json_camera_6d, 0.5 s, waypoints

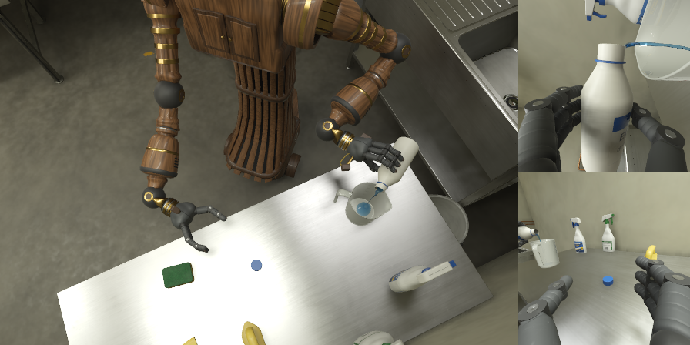R -147 190 1189, 86 47 -22, -51 81 -28, 94, tips 0 -57 145, 23 55 147, 0 55 147, -23 55 147. L 410 -14 1160, 81 53 -24, 3 36 93, 63, tips 0 44 145, 23 -36 146, 0 -36 146, -23 -36 146. Camera 2191, -5 -35 -94
{"right": {"position": [-0.147, 0.190, 1.189], "rotation": [-0.047, -0.352, -0.935, -0.515, 0.810, -0.279], "gripper": 0.094, "thumb": [0.000, -0.057, 0.145], "index": [0.023, 0.055, 0.147], "middle": [0.000, 0.055, 0.147], "ring": [-0.023, 0.055, 0.147]}, "left": {"position": [0.410, -0.014, 1.160], "rotation": [-0.585, 0.763, -0.276, 0.035, 0.363, 0.931], "gripper": 0.063, "thumb": [0.000, 0.044, 0.145], "index": [0.023, -0.036, 0.146], "middle": [0.000, -0.036, 0.146], "ring": [-0.023, -0.036, 0.146]}}

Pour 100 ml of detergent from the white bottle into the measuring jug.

{"right": {"position": [-0.148, 0.190, 1.190], "rotation": [-0.043, -0.353, -0.935, -0.516, 0.809, -0.282], "gripper": 0.093, "thumb": [0.000, -0.056, 0.145], "index": [0.023, 0.055, 0.147], "middle": [0.000, 0.055, 0.147], "ring": [-0.023, 0.055, 0.147]}, "left": {"position": [0.410, -0.015, 1.159], "rotation": [-0.585, 0.764, -0.274, 0.036, 0.362, 0.932], "gripper": 0.048, "thumb": [0.000, 0.016, 0.139], "index": [0.023, -0.022, 0.144], "middle": [0.000, -0.022, 0.144], "ring": [-0.023, -0.022, 0.144]}}
